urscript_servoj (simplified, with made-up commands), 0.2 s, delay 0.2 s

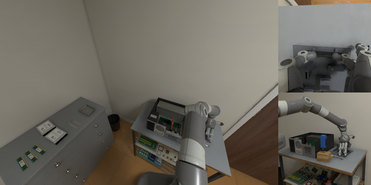R joints 15 75 -41 62 18 62 139, 611 -454 823, -9 -19 -98, -90 43 0, 46, tips 0 -37 160, 30 104 172, 0 33 160, -30 103 173. Torso joints 817. Base. Camera 27 166 1701, 79 9 -61, 11 -99 0
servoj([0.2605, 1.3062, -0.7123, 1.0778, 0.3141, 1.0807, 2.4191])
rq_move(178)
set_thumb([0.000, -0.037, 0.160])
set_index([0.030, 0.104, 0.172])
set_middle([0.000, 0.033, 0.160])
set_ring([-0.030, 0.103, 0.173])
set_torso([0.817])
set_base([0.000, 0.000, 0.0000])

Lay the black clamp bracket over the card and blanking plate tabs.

servoj([0.2362, 1.2259, -0.7366, 1.1249, 0.2807, 1.1307, 2.3910])
rq_move(202)
set_thumb([0.000, -0.028, 0.157])
set_index([0.030, 0.095, 0.176])
set_middle([0.000, 0.019, 0.154])
set_ring([-0.030, 0.108, 0.170])
